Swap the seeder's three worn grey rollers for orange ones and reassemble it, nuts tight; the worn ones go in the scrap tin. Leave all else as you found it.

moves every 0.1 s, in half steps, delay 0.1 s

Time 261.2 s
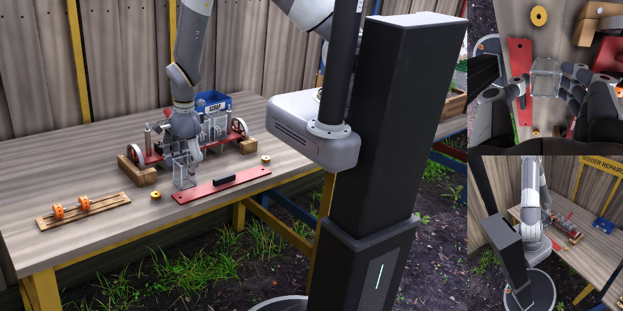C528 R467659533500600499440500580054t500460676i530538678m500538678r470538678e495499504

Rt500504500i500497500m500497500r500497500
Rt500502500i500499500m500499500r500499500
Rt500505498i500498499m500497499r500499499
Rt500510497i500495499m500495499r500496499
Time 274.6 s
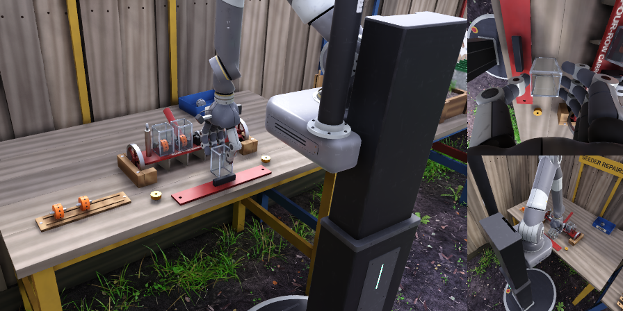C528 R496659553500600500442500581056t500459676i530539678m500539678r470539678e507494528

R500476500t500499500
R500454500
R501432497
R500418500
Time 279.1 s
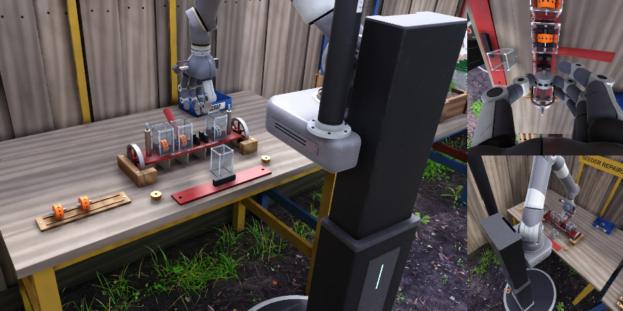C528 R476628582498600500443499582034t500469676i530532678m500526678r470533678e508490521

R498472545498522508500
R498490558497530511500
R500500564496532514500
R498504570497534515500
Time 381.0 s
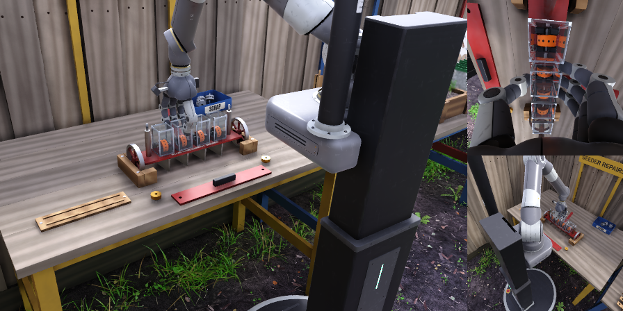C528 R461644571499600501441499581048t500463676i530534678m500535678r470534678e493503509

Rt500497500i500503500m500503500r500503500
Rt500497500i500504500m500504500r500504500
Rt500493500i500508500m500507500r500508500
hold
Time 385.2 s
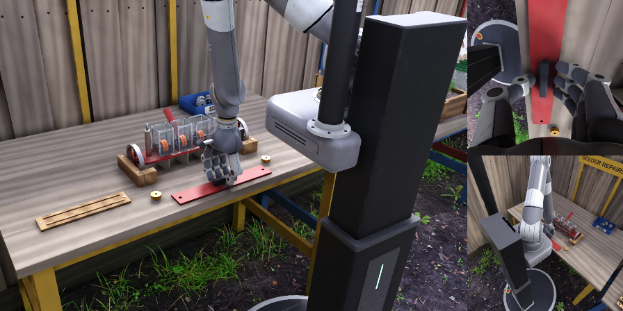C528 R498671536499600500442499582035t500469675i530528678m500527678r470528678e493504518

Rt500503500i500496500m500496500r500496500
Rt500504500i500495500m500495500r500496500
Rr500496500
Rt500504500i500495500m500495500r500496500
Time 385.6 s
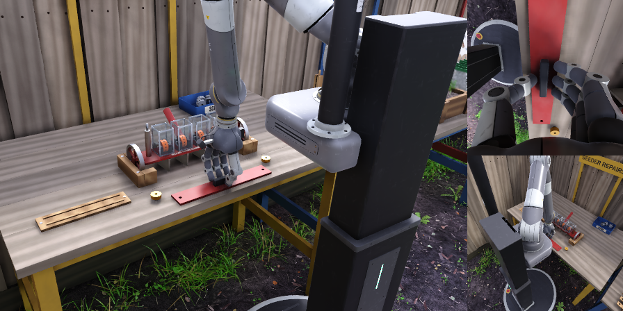C528 R498671536499600500442499582028t500473675i530524678m500524678r470525678e493504517

Rt500504500i500495500m500495500r500496500
Ri500495500m500495500r500496500
Rt500504500i500495500m500495500r500496500
Ri500495500m500495500r500496500
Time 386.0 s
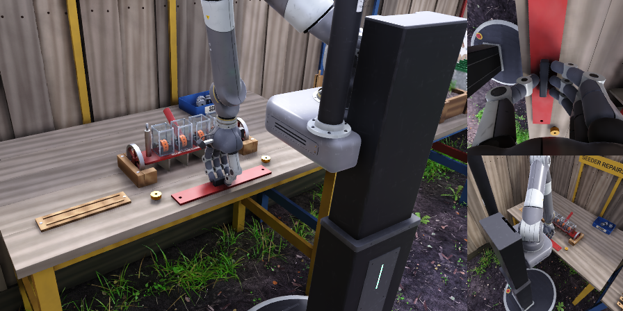C528 R498671536499600500442499582018t500476675i530518678m500518678r470520678e493504517

Rt500504500i500495500m500495500r500496500
Rt500499500r500496500
Ri500500499m500500499r500496501
Rt500511496i500494497m500494497r500496498
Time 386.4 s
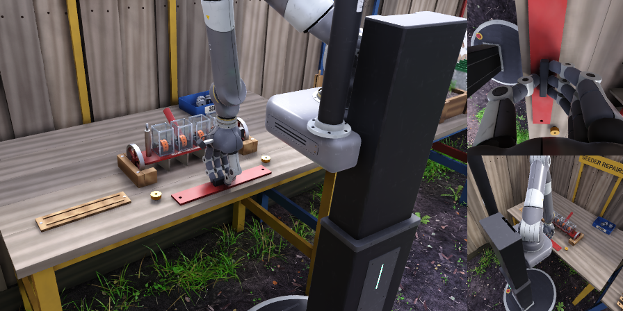C528 R498670536499600500442499582014t500477676i530515678m500514678r470515678e493504517

Rt500524490i500488495m500488495r500490495
Rt500533483i500483493m500483493r500485492
Rt500531484m500483493r500485493
R503498501
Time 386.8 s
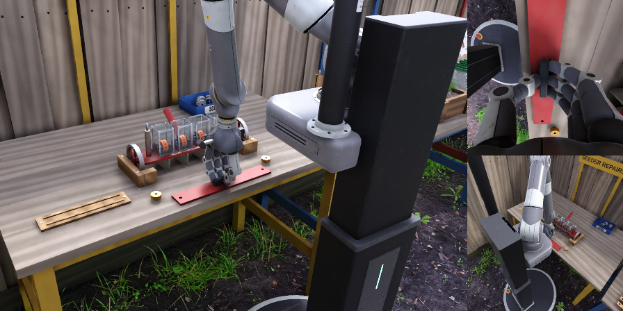C528 R498671536499600500442499582010t500481675i530513677m500514677r470514677e493505517

R503494501
R503486501
R499478503
R497472506e537468529
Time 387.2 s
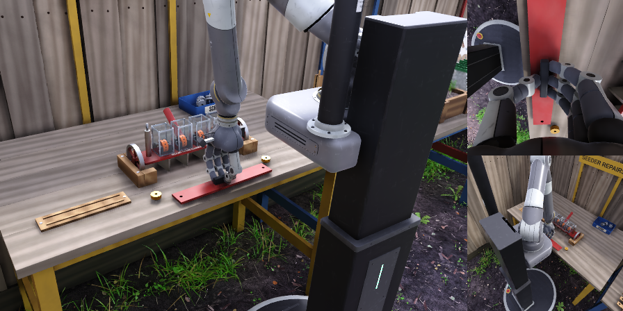C528 R498669536499600500442499582010t500481674i530513677m500514677r470514677e495503518

R497466506e545464530
R495464507e535466510
R493460508e518470467
R493450508e509470426
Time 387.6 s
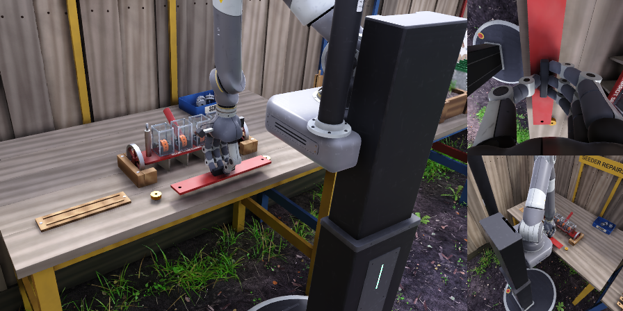C528 R497661538499600500442499582010t500481674i530513677m500514677r470514677e503496522

R493440508e514468414
R493432511e524466420
R491418517e539460423
R485406522
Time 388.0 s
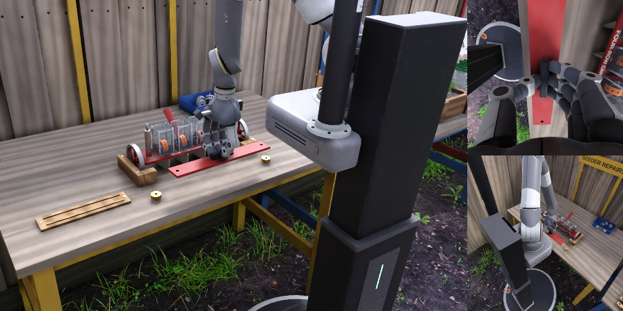C528 R495648540499600500442499582010t500481674i530514677m500514677r470514677e507488506

R478404531
R469414543
R456432557
R447450569
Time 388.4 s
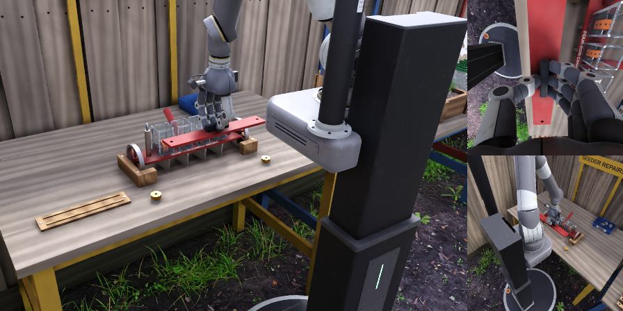C528 R490628548499600500442499582010t500481674i530514677m500514677r470514677e517480496

R440468577e461524517
R437482579e449534524
R439490576501498502500e453536531
R449494568
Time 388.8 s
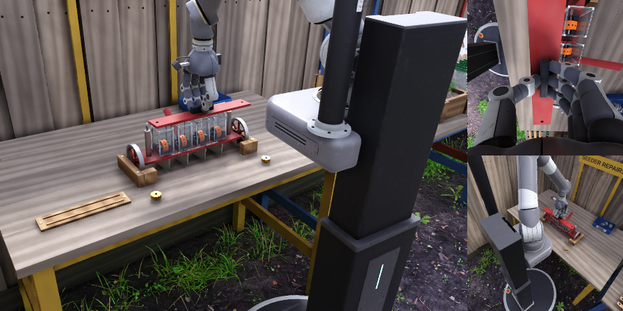C528 R477622565499600500442500582010t500481674i530514677m500514677r470514677e511484499

R462496551
R472502536
R482512522
R491516512
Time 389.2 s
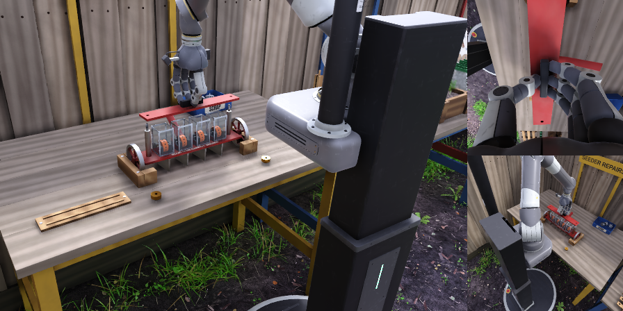C528 R469622575499600500442499581010t500481674i530514677m500514677r470514677e504490505

R497508506
hold
hold
hold
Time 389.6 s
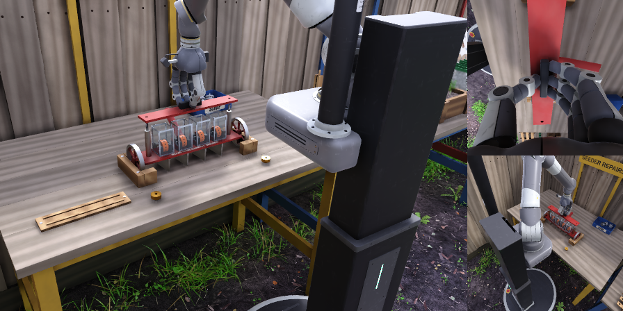C528 R468624576499600500442499581010t500481674i530514677m500514677r470514677e502492507

hold
R503500498502500503500
R504502500505502504500
R504504500
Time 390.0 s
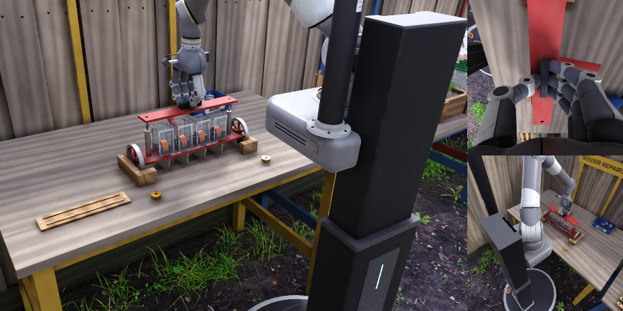C528 R468624576497600502442497581010t500481674i530514677m500514677r470514677e503492507

R502508499501500502500
R500510500
R501510502
R500510500
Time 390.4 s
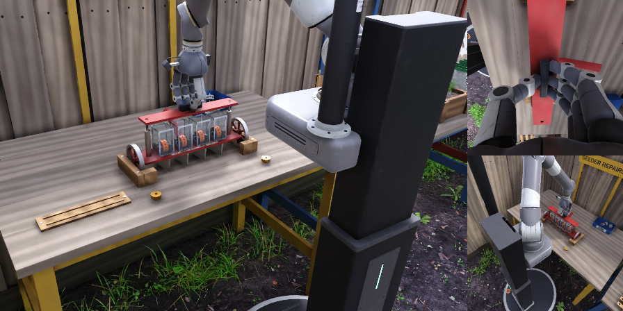C528 R468626576496600502442496582010t500481674i530514677m500514677r470514677e503492507

R499510498
R500508500
R500508500
R500510500
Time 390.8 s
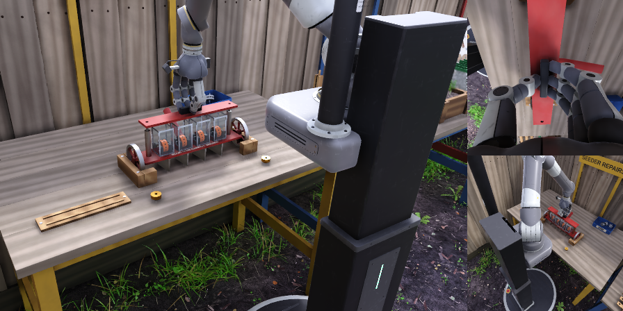C528 R468629576496600503442496582010t500481674i530514677m500514677r470514677e502493508

R500510500
R503510501
R503508501
R500508500
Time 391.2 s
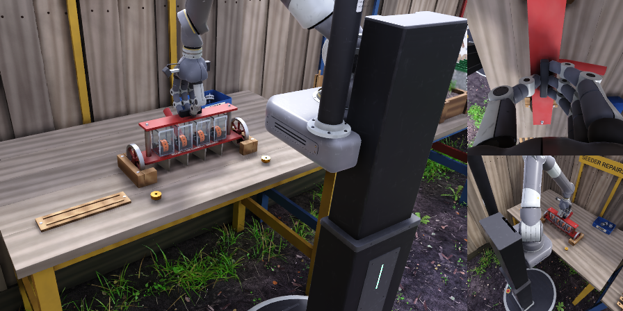C528 R469631576496600503442496581010t500481674i530514677m500514677r470514677e500494509

R500510500
R500508500
hold
hold
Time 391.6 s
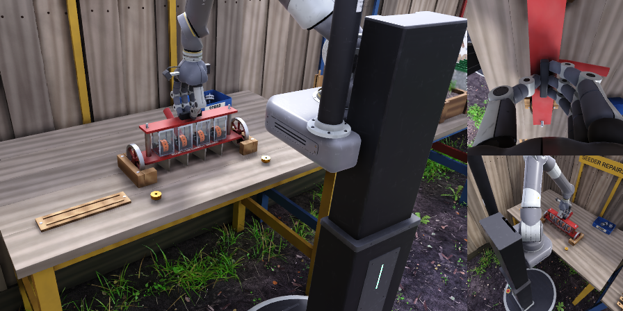C528 R468633576496600502442496581010t500481674i530514677m500514677r470514677e500495510

R502500499t500526487i500484493m500484493r500487494
Rt500512495i500493497m500493497r500494497
Rt500499500i500501500m500501500r500501500
R500498500t500498500i500502500m500502500r500502500
Rt500497500i500503500m500503500r500502500
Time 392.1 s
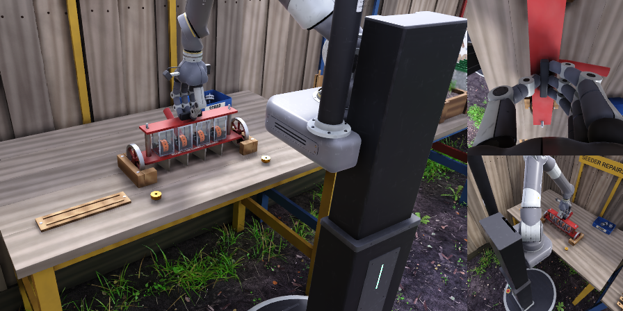C528 R469634576496600503442496581012t500480675i530514678m500515678r470515677e500495510

Rt500497500i500503500m500503500r500503500
Rt500490500i500512500m500512500r500511500
Rt500487500i500515500m500515500r500515500
Rt500491501r500512501
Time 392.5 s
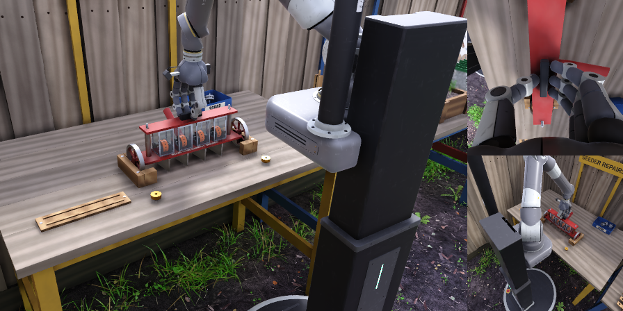C528 R468633576496600503442496581022t500475675i530520678m500520678r470520677e500495510

Rt500495501
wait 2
Ri500501500r500501500
R500498500
hold
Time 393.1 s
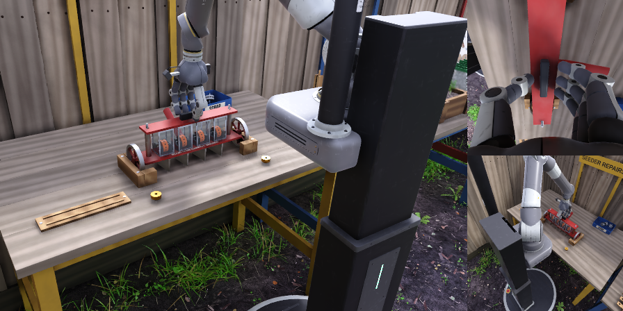C528 R468633576496600503442496581043t500466676i530532678m500532678r470532678e500495510

R500484500
R499464498
R500458488500494500500e518480478
R501466477500486500500
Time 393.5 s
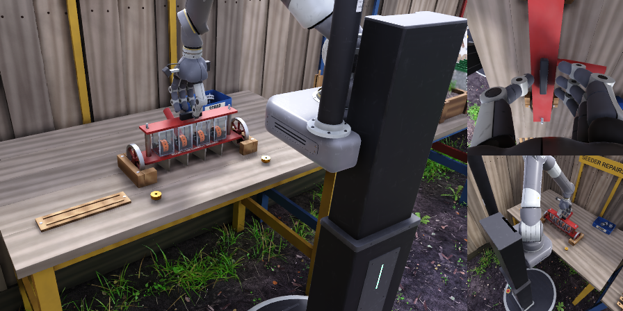C528 R468630576496600503442495581043t500466676i530532678m500532678r470532678e501493508

R495480459499474498500
R493494439498464497500
R492502417498452497500
R491504402501442497500
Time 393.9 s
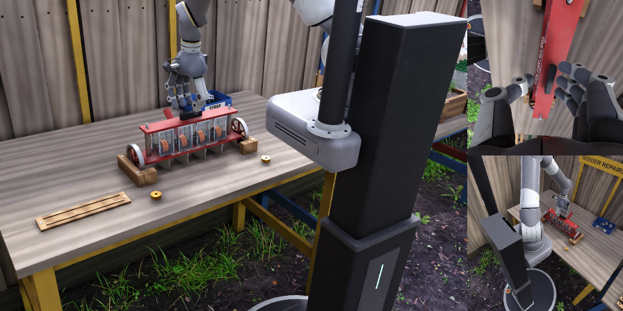C528 R467625567496600501428496569043t500466676i530532678m500532678r470532678e506488503

R488512397501436497500
R484524399500432496500
R478540404500432496500e490508478
R471552413499434498500e476520482
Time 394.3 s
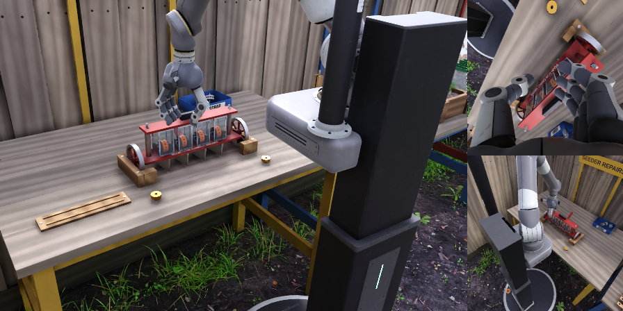C528 R465628545498600501404498528043t500466676i530532678m500532678r470532678e511484497

R469564421499436498500e465530490
R468574431500440500500
R465580442500442500500
R463584447500444500500
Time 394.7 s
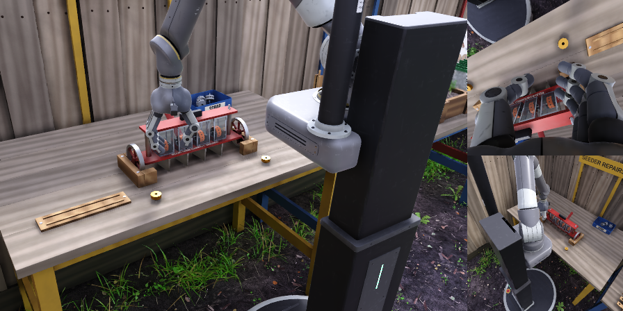C528 R458642528500600500402500479043t500466676i530532678m500532678r470532678e503491495

R466580452498450501500
R469572458499456503500
R475556468499464503500
R482542476499474503500
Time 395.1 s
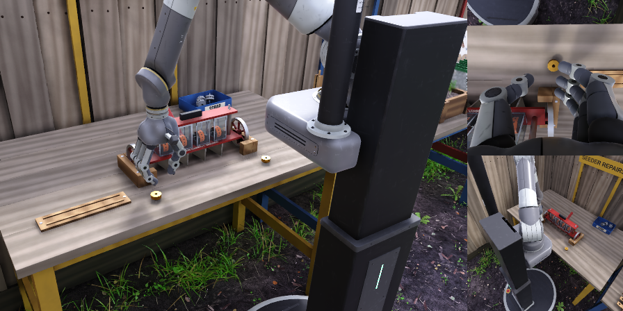C528 R450659517500600500418501443043t500466676i530532678m500532678r470532678e492503496

R490524487499486503500
R498508497
R500500500500500500500
R500498500500500500500
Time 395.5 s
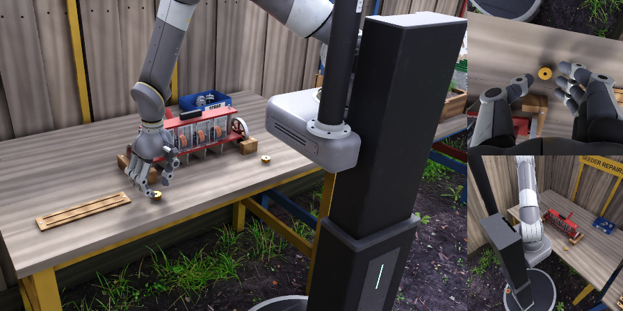C528 R448665513499600500426500433043t500466676i530532678m500532678r470532678e489507497

hold
R501512502
R503530501
R502538499
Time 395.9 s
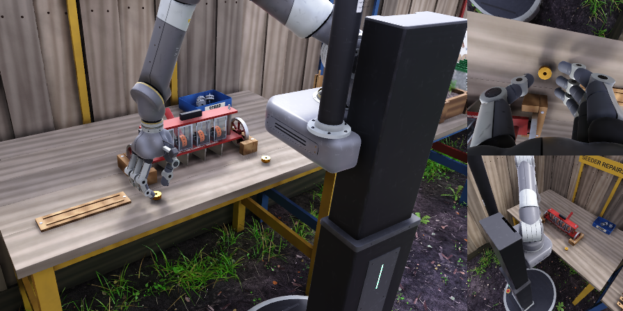C528 R448666513500600500426500433043t500466676i530532678m500532678r470532678e488508497

R500534500
R500520500
hold
hold
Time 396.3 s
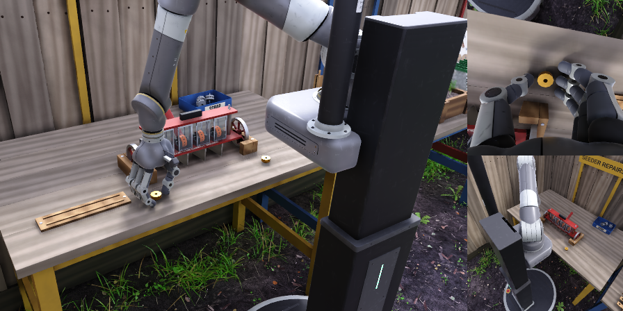C528 R448673513500600500426500433043t500466676i530532678m500532678r470532678e485513498

Rt500501500i500499500m500499500r500498500
Rt500510500i500491500m500491500r500490500
Rt500512500i500489500m500489500r500489500
Rt500502500i500499500m500499500r500499500
R500502500t500514495i500494498m500494498r500493498
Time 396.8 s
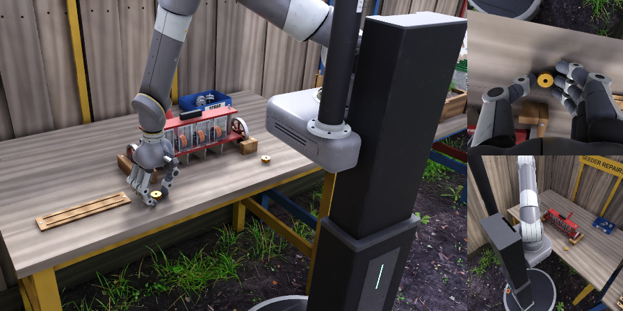C528 R448673513500600500426500433031t500472676i530526678m500526678r470525678e485513498

Rt500525489i500489496m500487495r500488495
Rt500531485i500484495m500483494r500484494
R500498500t500525488m500481494r500489496
R500496500t500520491i500493498m500474492r500493498
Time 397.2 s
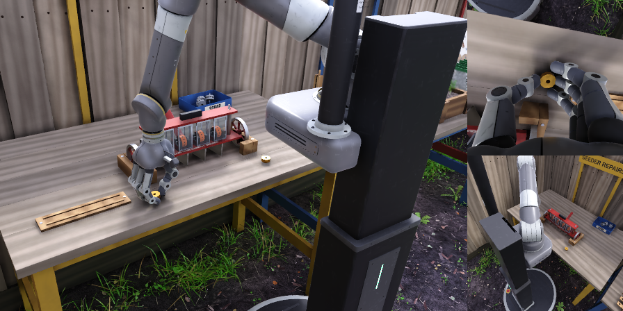C528 R448673513500600500426500433024t500482672i530515674m500529678r470514674e485513498

R500488500500494500500t500515494i500497500m500470491r500497500
R501476502500488500500t500512496i500500501m500472492r500500501e511482491
R501456502500478500500t500510498i500502502m500476494r500502502e520468491
R500436500500470500500t500508498i500503502m500478495r500503502e531452498
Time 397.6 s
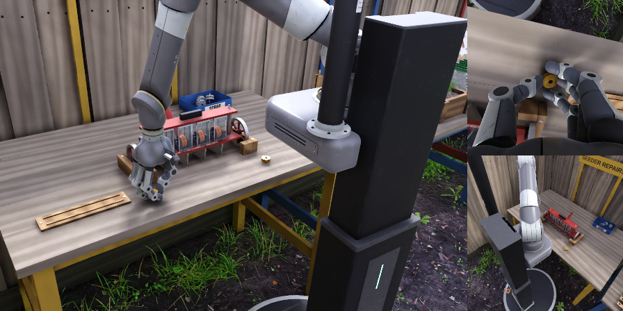C528 R448670513499600500429500430024t500484672i530509673m500532679r470508673e486511498

R500418500500460500500t500507499m500480495r500503502
R502404499501450497500t500504499i500504501m500482495r500504502
R499394503502446499500t500502500i500505502m500485496r500505502
R499392507500444500500t500501500i500506502m500487497r500505502
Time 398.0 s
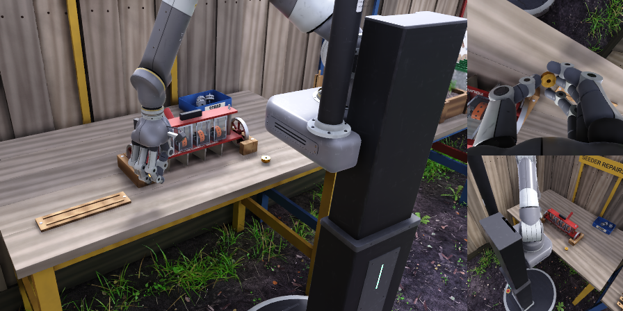C528 R448653513499600500453500412025t500481675i530512675m500529680r470511675e495498498

R496400521499442498500t500500499i500505502m500489497r500505502
R489408538501440497500t500500499i500504501m500491497r500504501
R481424559501440497500i500503501m500492498e535476533
R476442576499442498500m500492498
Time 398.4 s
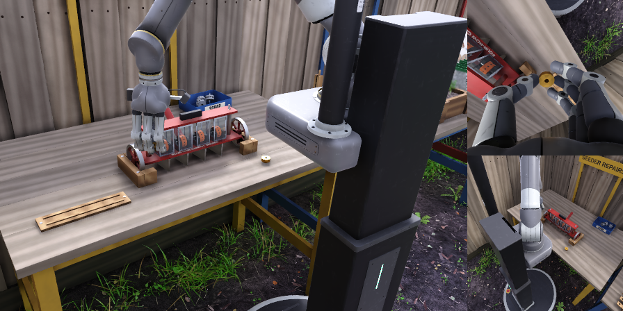C528 R447631518499600500495500400027t500476676i530518677m500526679r470517677e509486503

R472462589500448500500t500506499i500499500m500491498r500499500
R469476600500452500500t500510497i500498499m500490497r500498499
R472486596500458500500i500497499
R475492585500464500500t500508497i500499499
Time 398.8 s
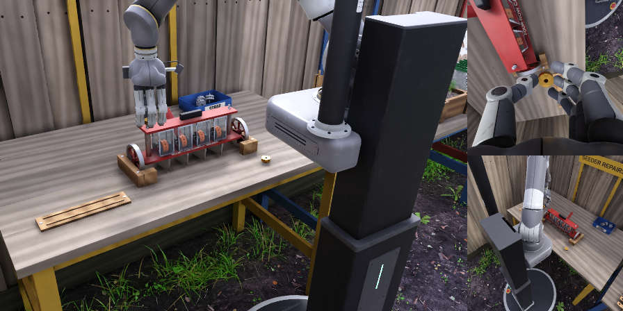C528 R441621537500600500536500407026t500476676i530519677m500525679r470517677e511486514

R480494566500472500500t500506498m500491498
R485494550500480500500e491514521
R492496527501488502500m500489497
R496498509
